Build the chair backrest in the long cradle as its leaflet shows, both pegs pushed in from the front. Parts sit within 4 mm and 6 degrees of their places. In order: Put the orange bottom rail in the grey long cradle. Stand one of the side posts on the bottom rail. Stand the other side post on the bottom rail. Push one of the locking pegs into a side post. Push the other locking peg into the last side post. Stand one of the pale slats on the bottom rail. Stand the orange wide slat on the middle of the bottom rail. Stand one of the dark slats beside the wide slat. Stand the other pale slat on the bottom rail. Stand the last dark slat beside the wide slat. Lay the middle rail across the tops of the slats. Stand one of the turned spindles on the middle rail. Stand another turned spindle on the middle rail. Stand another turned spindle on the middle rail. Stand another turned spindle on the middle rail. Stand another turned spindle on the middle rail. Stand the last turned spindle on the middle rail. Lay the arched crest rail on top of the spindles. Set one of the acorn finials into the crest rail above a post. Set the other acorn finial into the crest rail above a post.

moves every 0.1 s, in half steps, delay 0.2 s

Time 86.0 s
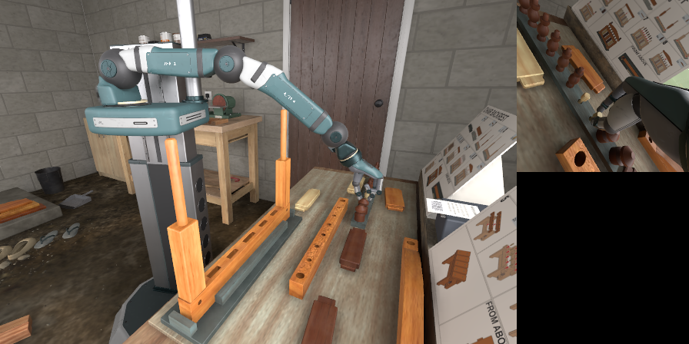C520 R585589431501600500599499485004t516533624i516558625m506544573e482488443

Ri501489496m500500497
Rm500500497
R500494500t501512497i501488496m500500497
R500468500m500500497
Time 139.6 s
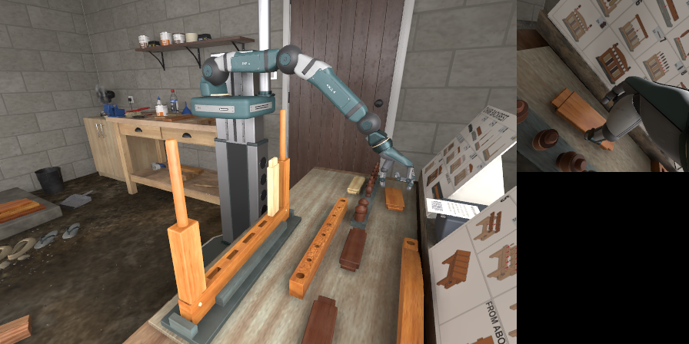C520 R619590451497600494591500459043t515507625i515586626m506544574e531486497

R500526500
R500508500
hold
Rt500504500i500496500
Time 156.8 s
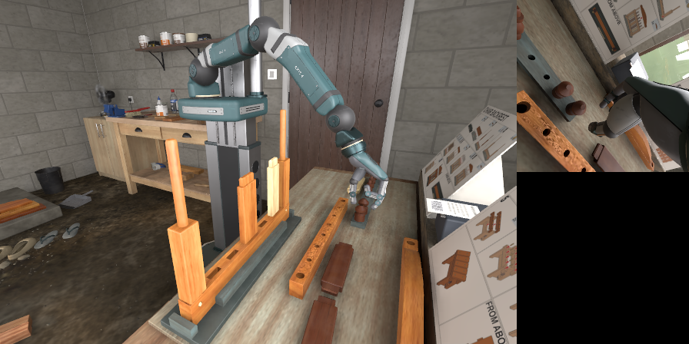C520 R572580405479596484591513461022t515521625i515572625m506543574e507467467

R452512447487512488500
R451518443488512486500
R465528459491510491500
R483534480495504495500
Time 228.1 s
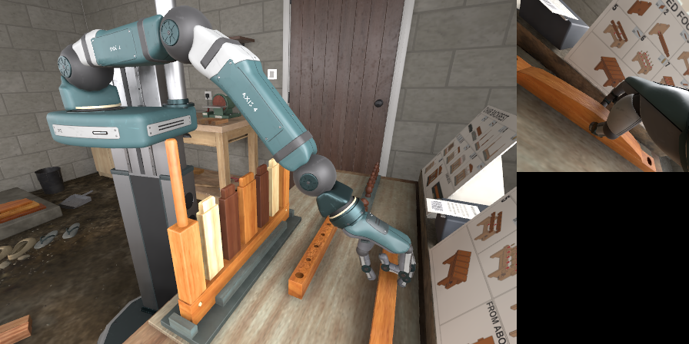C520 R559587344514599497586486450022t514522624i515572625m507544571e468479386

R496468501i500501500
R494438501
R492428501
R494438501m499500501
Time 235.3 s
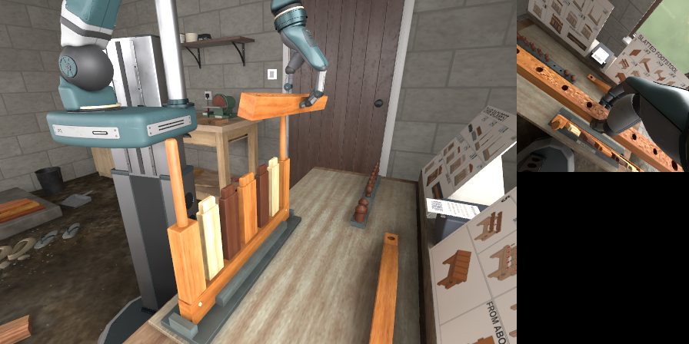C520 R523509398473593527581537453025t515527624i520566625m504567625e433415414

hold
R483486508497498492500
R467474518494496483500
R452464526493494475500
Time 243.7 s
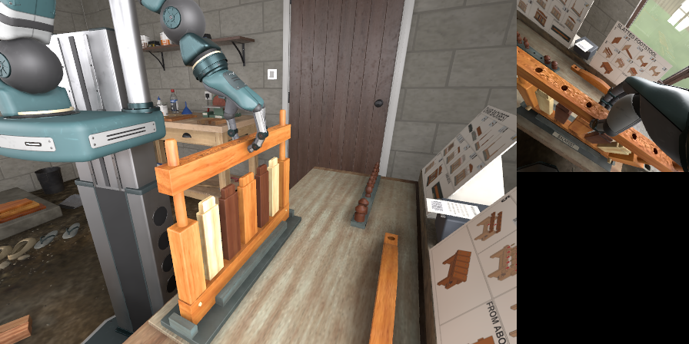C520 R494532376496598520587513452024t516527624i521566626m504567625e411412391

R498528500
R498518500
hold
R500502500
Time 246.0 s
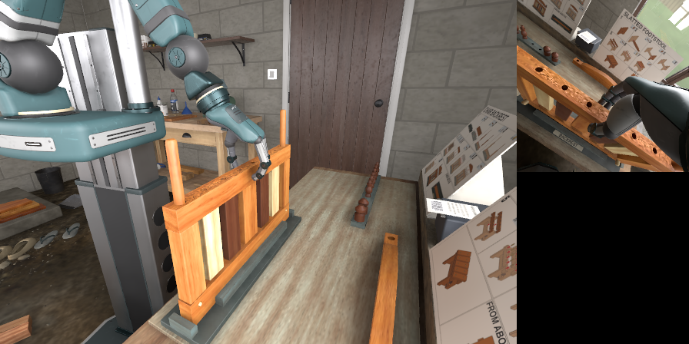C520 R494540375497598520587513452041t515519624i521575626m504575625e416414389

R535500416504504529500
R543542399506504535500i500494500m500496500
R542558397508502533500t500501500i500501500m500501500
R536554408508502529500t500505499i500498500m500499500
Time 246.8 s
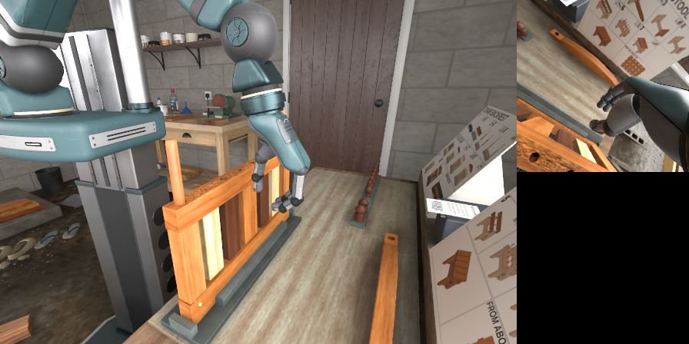C520 R505545345463589527575546452027t516527624i521568625m504569625e436435372

hold
hold
R500500500
B495500497
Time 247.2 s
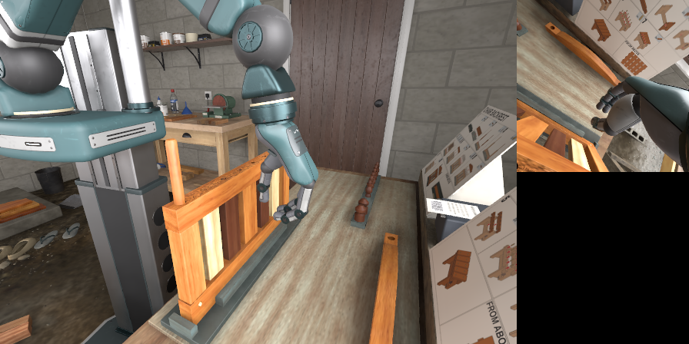C520 R506546343462588528574547452024t516528624i521567625m504568625e437436371

R500500500500500500500 B487500493
B477500487
B467501482
B458501477
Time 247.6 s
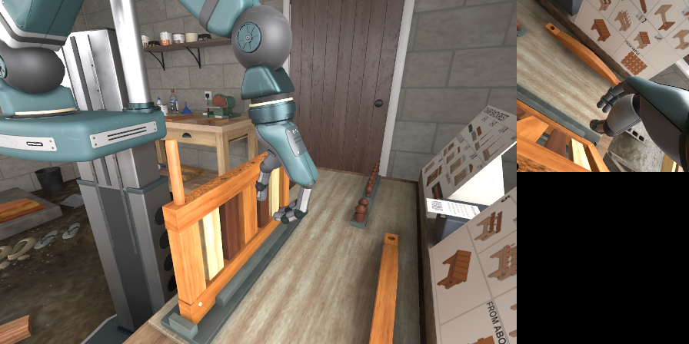C520 R506546344462588528573547451027t515526624i521568625m504568625e438436375

R498500500 B451501474
B445501471
B439502467
B435502464
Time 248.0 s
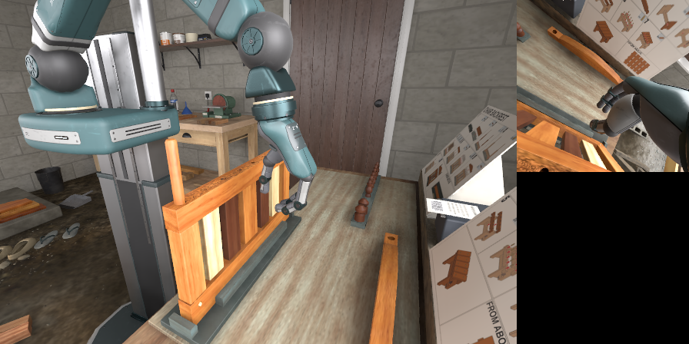C520 R508546353464588531570547446027t515526624i521568625m504568625e442436389

B431502463
B430502463
B429503462
B431503462
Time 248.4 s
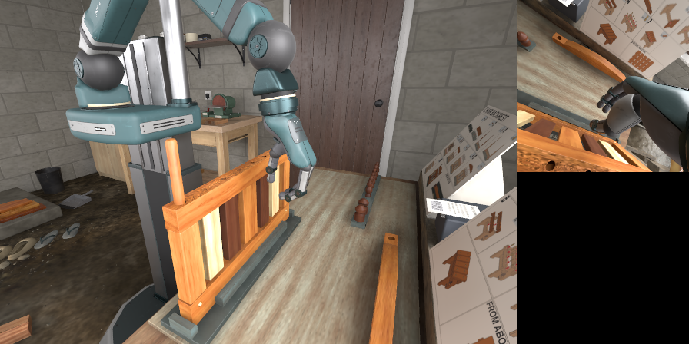C520 R512546366468588534564547439027t515526624i521568625m504568625e450436409

B433502465
B437502468
B442502469
B448502472
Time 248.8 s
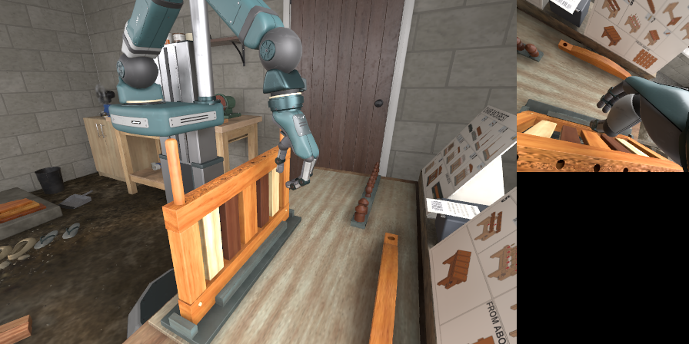C520 R517546379471588538557547432027t515526624i521568625m504568625e461436428

B456501477
B464501481
B473501486
R500500500 B482501491
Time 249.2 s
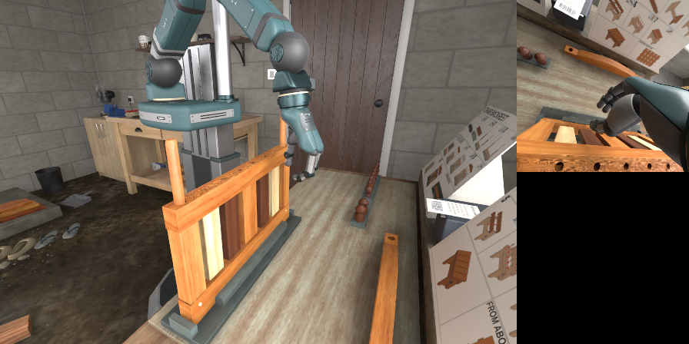C520 R522546388475588540551547428027t515526624i521568625m504568625e469436440

B491500497
B496500504
B495500517
B489500532
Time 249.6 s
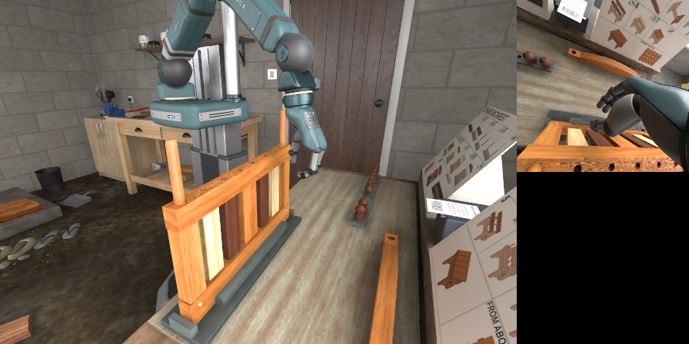C520 R524546391475588540549547427027t515526624i521568625m504568625e472436444

R503498504 B483500547
B478499559
R502500502 B475499568
B474499574
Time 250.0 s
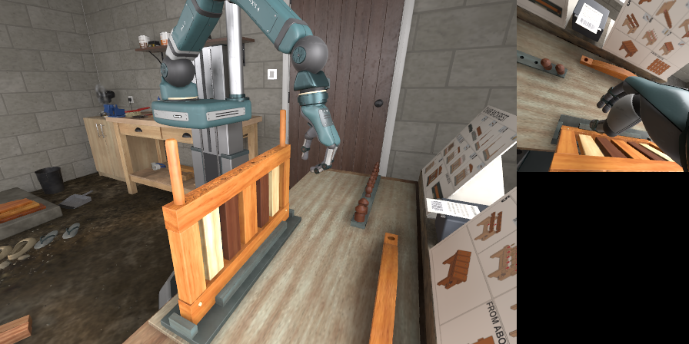C520 R539546404472588538556547432027t515526624i521568625m504568625e483436453

B473498577
R500498502 B473498578
B474498573
B476499566
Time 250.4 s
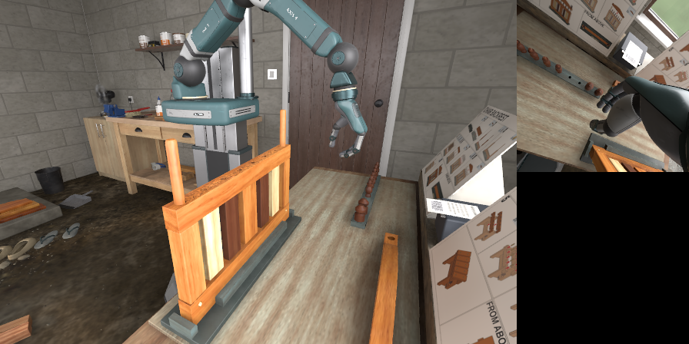C520 R565546437464588531570547446027t515526624i521568625m504568625e500436473

R496500497 B480499556
B485499544
R498500498 B490500529
R499500496 B495500513
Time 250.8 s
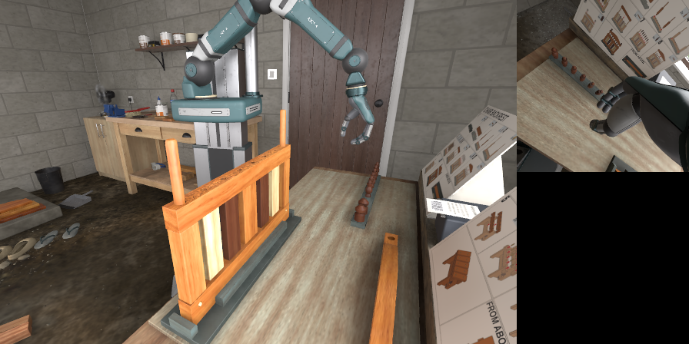C520 R581546469459588524578547460027t515526624i521568625m504568625e510436491

R499500494
hold
hold
hold
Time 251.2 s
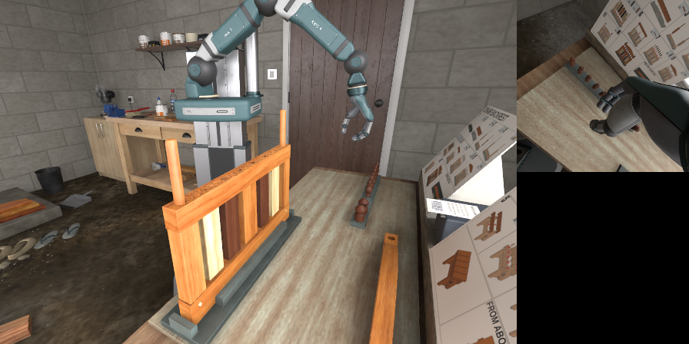C520 R583546475458588522580547463027t515526624i521568625m504568625e511436494

hold
hold
R509516479495500489500
R520538458491500477500
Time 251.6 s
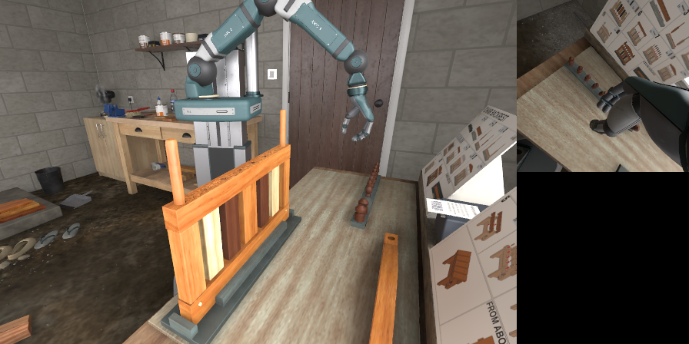C520 R583546475458588522580547462027t515526624i521568625m504568625e511437493

R529560435485498464500
R535572420478498455500
R535576420476498454500
R531574429477498461500
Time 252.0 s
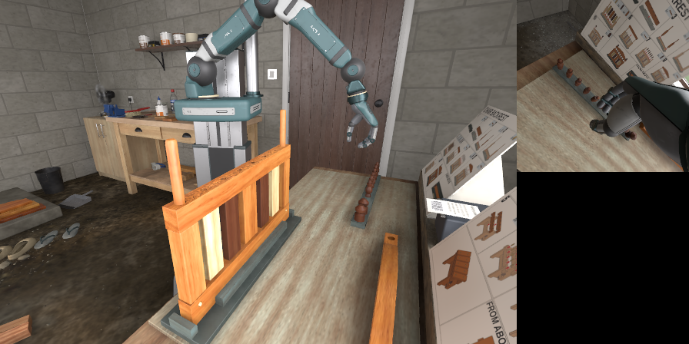C520 R589556465476596514587528460027t515526624i521568625m504568625e513441488

R520564452483498474500
R509550475492500487500
R504528488497500494500
R501510496498500498500
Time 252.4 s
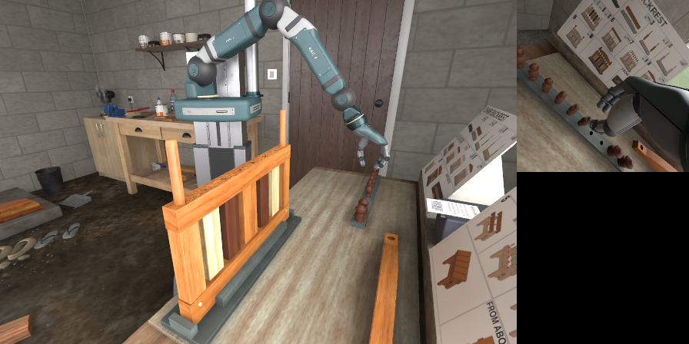C520 R595571452498600501591502459027t515526624i521568625m504568625e517451483

hold
R498500500
R498504500
R498524500
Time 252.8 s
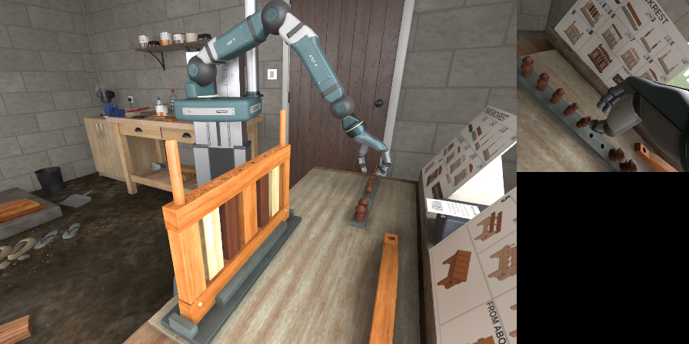C520 R596573451500600500591500459027t515526624i521568625m504568625e517452483

R498544498
R500552498
R500546500
R498528502
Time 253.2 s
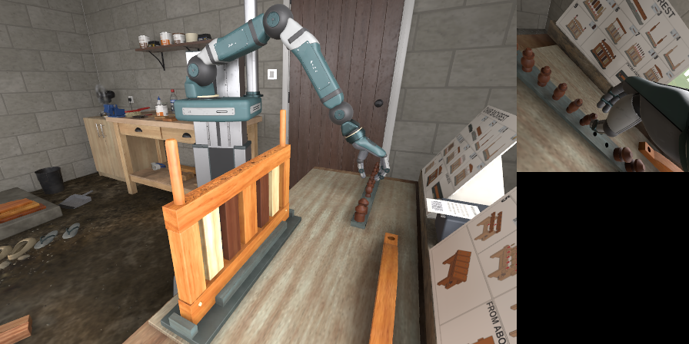C520 R596581451500600500591500459027t515526624i521568625m504568625e519458481

hold
R500500500
Rt500504500i500496500m500496500
hold
Ri500496500m500496500
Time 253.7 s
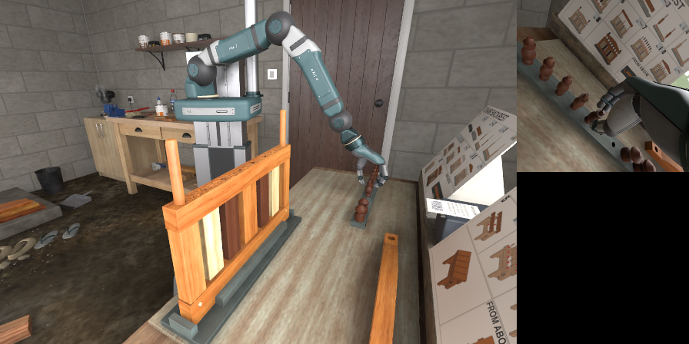C520 R596584451500600500591500459027t515526624i521568625m504568625e520461481

Rt500503500i500496500m500496500
Rt500503500i500496500m500496500
Ri500496500m500496500
Rt499503500i500496500m500495500
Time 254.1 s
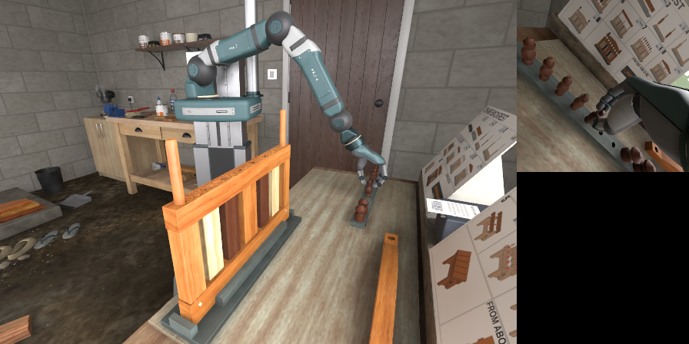C520 R596584451500600500591500459017t516531624i521563625m504563625e520461481

Rt499501500i500495500
Ri500499500m499500500
Rt501506498i500498499m500500499
Rt501511497i500496498m500498499
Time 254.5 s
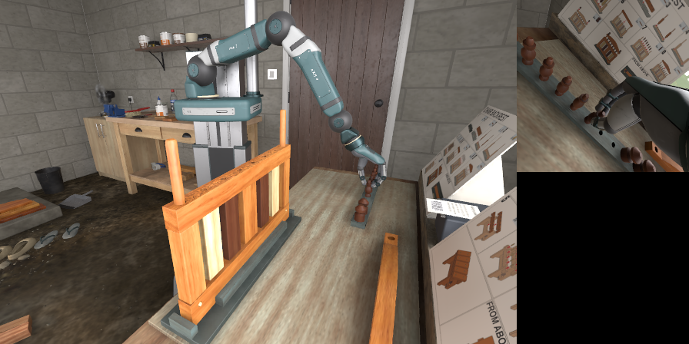C520 R596584451500600500591500459013t515531624i521559626m504559626e520460481

Rt501509497
Rt501508498i499495498m500496499
hold
hold
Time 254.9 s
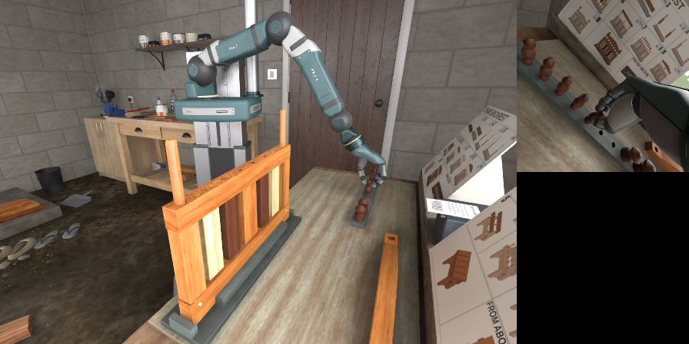C520 R596584451500600500591500459011t515534624i522559625m504560625e520461481

R496468497500502500500
R487440488502506498500
R457430458508522499500
R423438427514536500500
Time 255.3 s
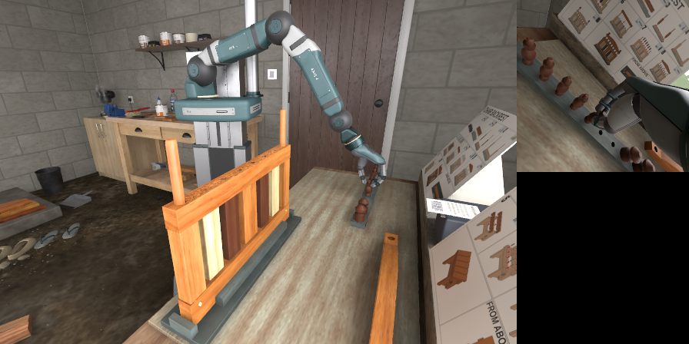C520 R595580451500600500591500458011t515533624i521559625m504559625e518455481

R405444409518546498500
R402446404518550498500t501510497i500494498
R400444404519550496500t501511497i500493498m500496498
R398446404517550496500
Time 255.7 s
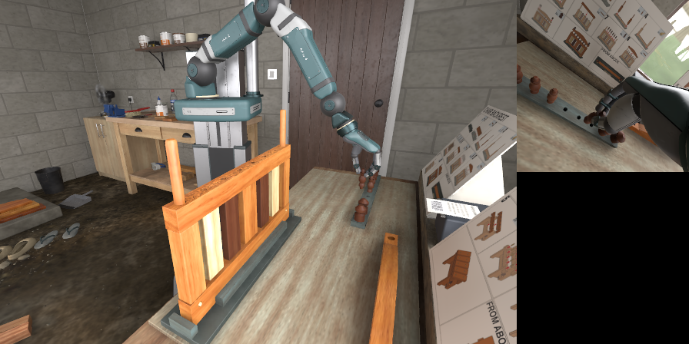C520 R580567436503599510576504435011t515533624i521559625m504559625e507443474

R396446404517550496500t501511497i500492498m501495498
R396446402517552496500
R396446404517552496500
R396446404515552494500
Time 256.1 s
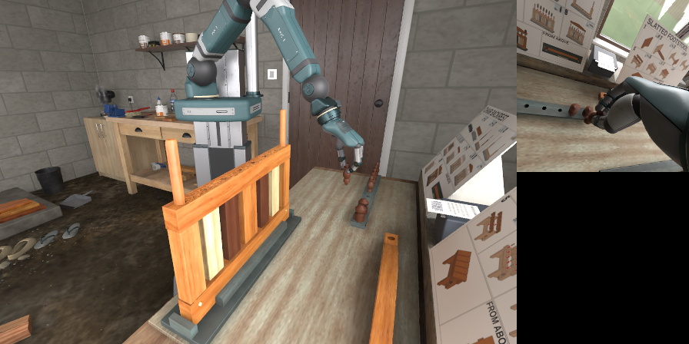C520 R559555417512597520548512413010t516534624i522558625m504559625e493433469

R396446404515552494500
R394446403513550494500
R395446406509544495500
R393448407506536497500
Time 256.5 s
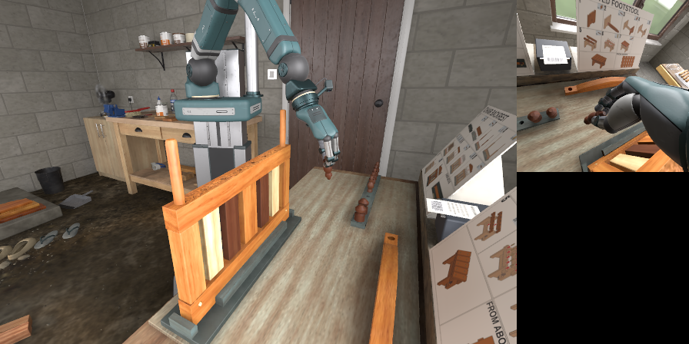C520 R539544397525594524513521403010t515534624i522558625m505559625e480428465

R393448409500524502500
R393452411493512505500
R392452413487496510500
R392452415484484518500i499494498
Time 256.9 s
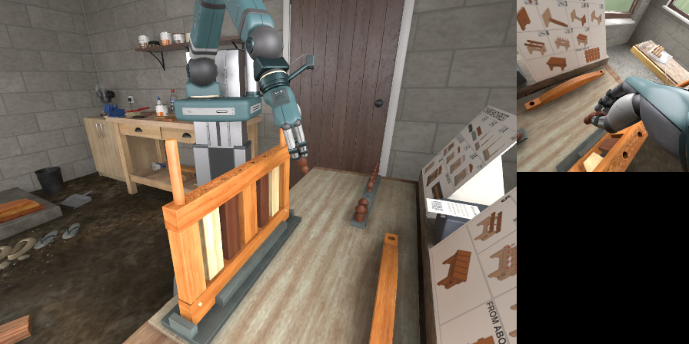C520 R518533378531593519491523403010t515534624i522558625m505559625e470426461

R392452415481476522500t501512496i499493497
R394456418479474525500
R399462424479474525500
R410474434483476524500
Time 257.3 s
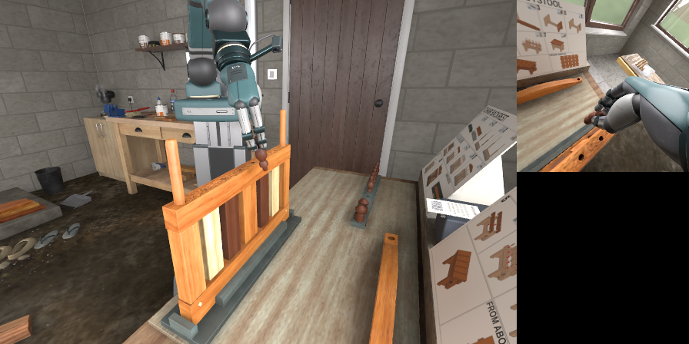C520 R495523360517598510500510401010t515534624i522558625m505559625e461427458

R438500454487482519500
R465524473492490511500
R485524490
Rt501507498i499496499m500496498
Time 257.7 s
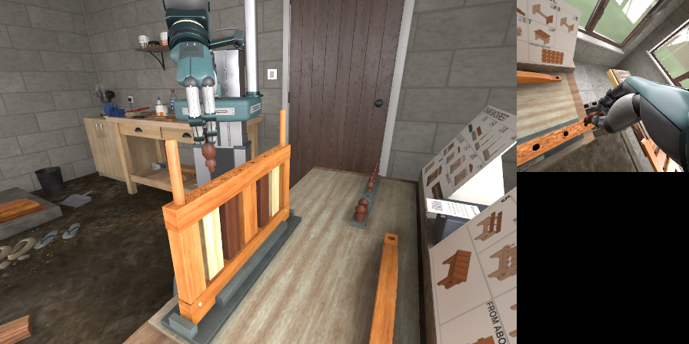C520 R479520348501600501515501401010t516534624i522558625m505559625e457430453

hold
hold
R500510502498498502500t501508498
R502518502497494504500
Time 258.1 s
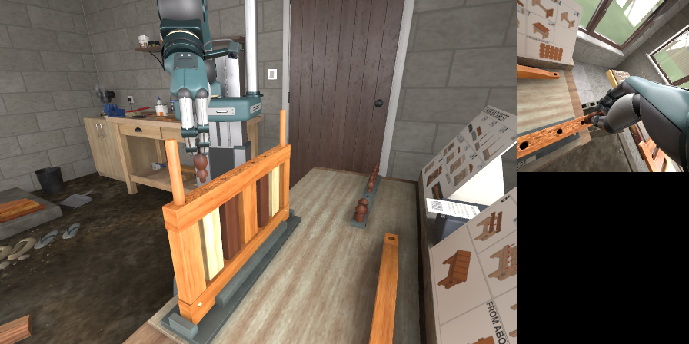C520 R478522347500600500516500401010t516534624i521559625m504559625e457430453

R502522502
R502520502
R500512500
hold
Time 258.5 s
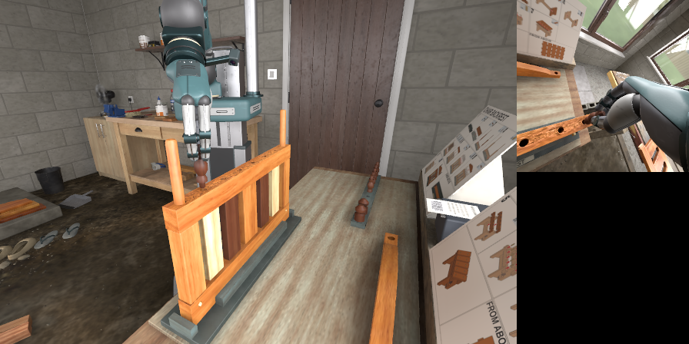C520 R478526347499600499518499402011t516533624i521559625m504559625e457432452

hold
hold
R500506500500502498500
R498512500503504496500t500506499i500496499m500497499
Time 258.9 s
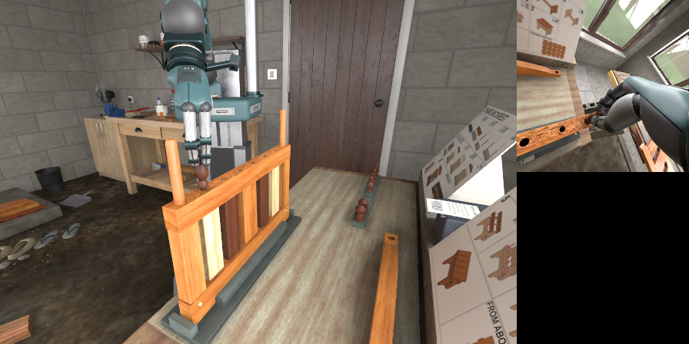C520 R478527347499600499518499402011t516533624i521559625m504559625e457432452

Rt500502500i500499500m500499500
Rt500499500i500501500m500501500
R500500500500500500500t500497500i500503500m500503500
Rt500495500i500505500m500505500
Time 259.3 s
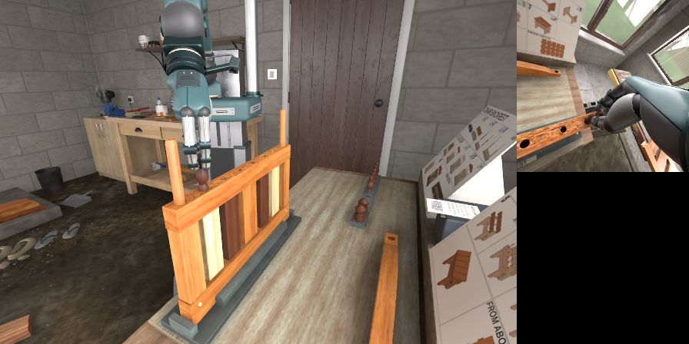C520 R478528347500600500516500401012t516532625i521559626m504559625e457433451

Rt500489500i500513500m500511500
Rt500492500i500510500
R500500502t499495500
hold
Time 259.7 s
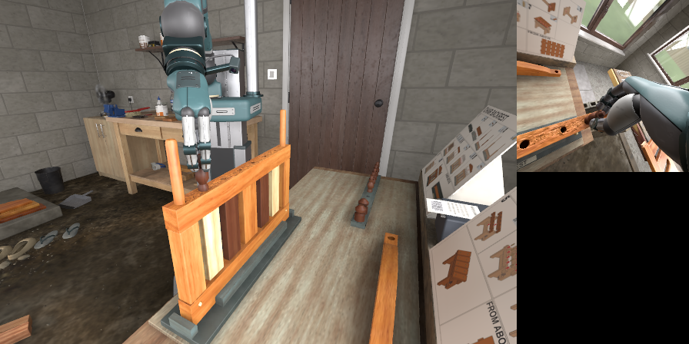C520 R478528347500600500516500401031t516524625i521570626m504569625e457433451

hold
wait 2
R500470500
R504444503t500502500i500499500
R525438523500496500500t500506499i500497499m500498499
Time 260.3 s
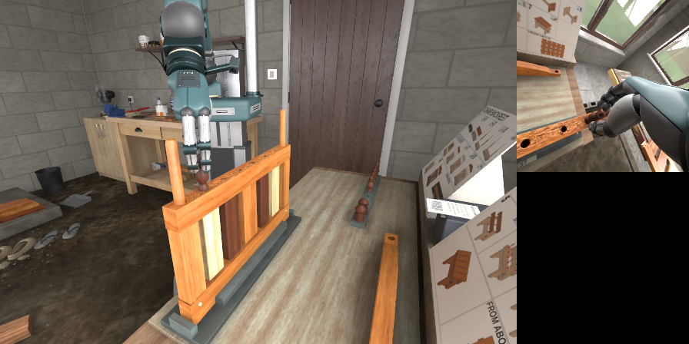C520 R478526347500600500516500401034t515522625i521571626m504571625e457432452

R552456549500490500500t500503500i500496500m500497500
R577492571500484500500t500505499i500497500m500498500
R594526585500480500500t501508498i500495499m500497499
R601544592500478500500t500499500i500499500m500499500
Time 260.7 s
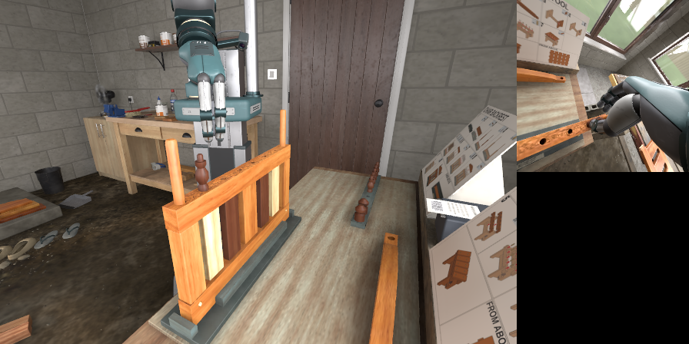C520 R487518356500600500523500403027t515527624i521568625m504569625e460425460

R603544592500478500500i500501500
R605544594502476500500
R605544592502476500500
R605544592500476500500
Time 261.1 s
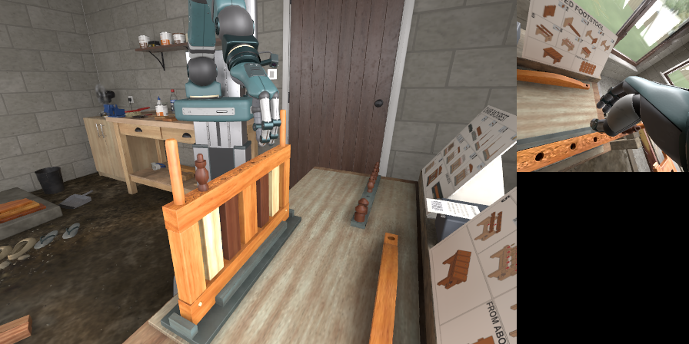C520 R508527375500600499539500408026t515527624i521567625m504568625e467421466

R605544594500474498500
R606544597500474500500
R607544595502474500500
R605544594502474500500
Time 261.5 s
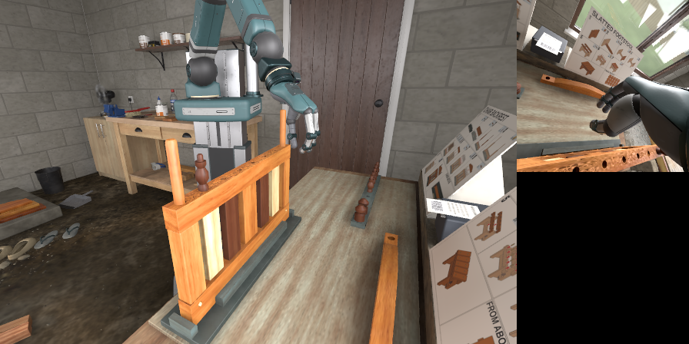C520 R530536395500600499555500417027t515526624i521568625m504568625e476422470

R605544594500474498500
R604544596500474498500
R606544597500472500500
R607544595500472500500
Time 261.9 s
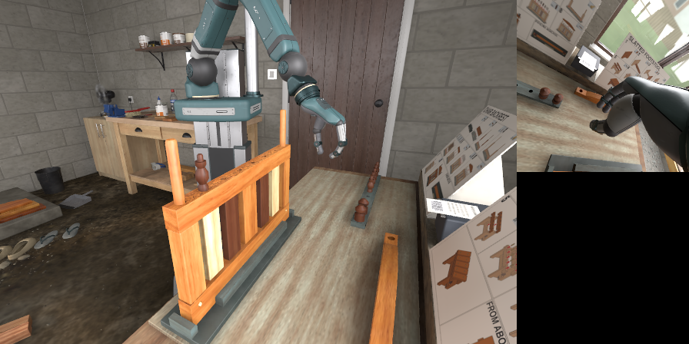C520 R551546414500600500571500429027t515526624i521568625m504568625e488426473

R604544596500474498500
R602542596500476498500
R602542596500476498500
R604544596500476500500
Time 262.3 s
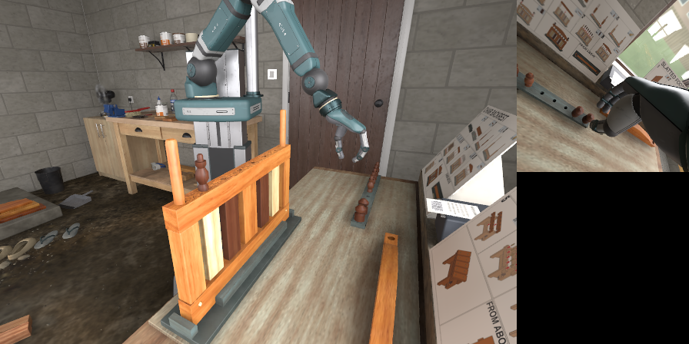C520 R572555434500600500583500444027t515526624i521568625m504568625e501434478

R602544596500476500500
R595544589500478498500
R582544579500482498500
R557544554500488498500
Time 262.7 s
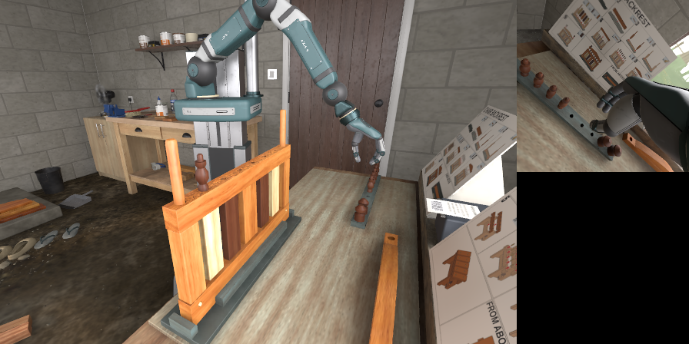C520 R593565453499600500592500460027t515526624i521568625m504568625e513445485

R533542528
R513526512500498498500
hold
R500498502500500500500
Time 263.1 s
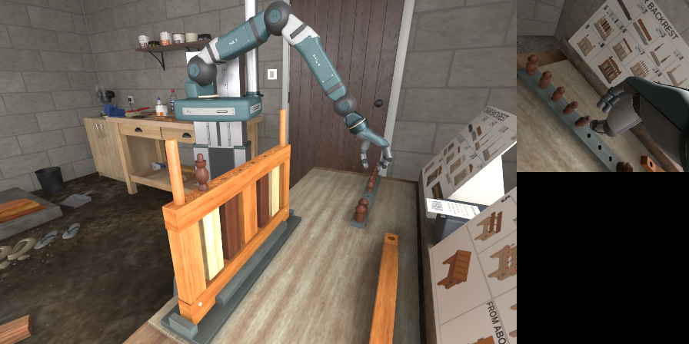C520 R601573461500600500594500465027t515526624i521568625m504568625e519453487

hold
hold
R500524498
R500548498
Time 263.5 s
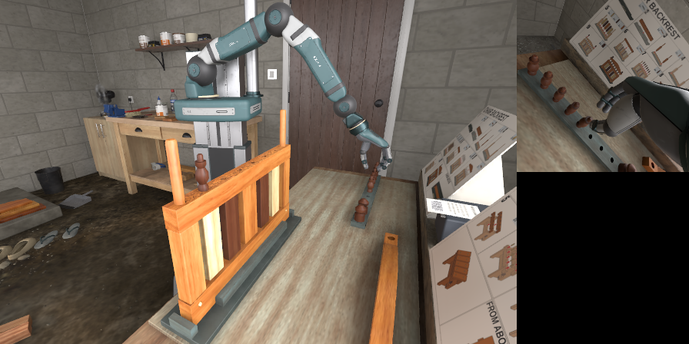C520 R601573461500600500594500465027t515526624i521568625m504568625e519453487

R500556500
R500546500
R498528500
hold
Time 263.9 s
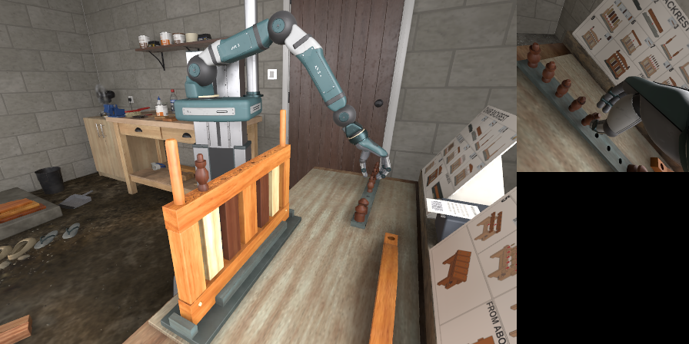C520 R602583461500600500594500465027t515526624i521568625m504568625e522461486

hold
Rt500504500i500496500m500495500
hold
Rt500504500i500496500m500495500
Rt500504500i500496500m500495500
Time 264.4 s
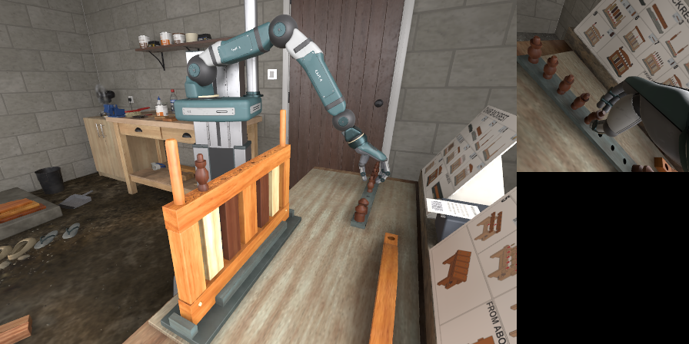C520 R601584461500600500594500465024t515527624i521566625m504566625e523462486

Ri500496500m500495500
Rt500503500i500496500m500495500
Rt500504500i500495500m500495500
Rt500499500i500495500m500500499
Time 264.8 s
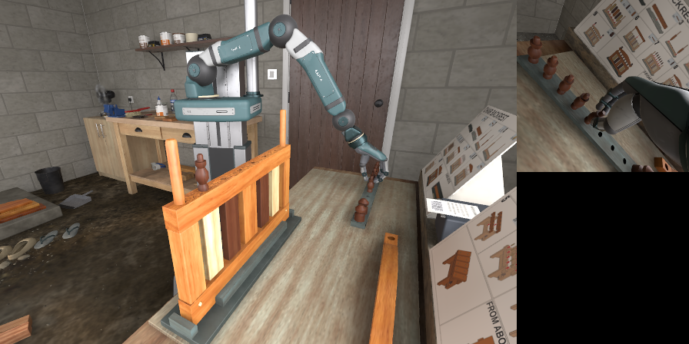C520 R601584461500600500594500465014t515531624i521561625m504560625e523462486

Rt500501500i500499500m500499500
Rt500507498i499498499m500498499
Rt501513497i499496498m500496499
Rt501510497
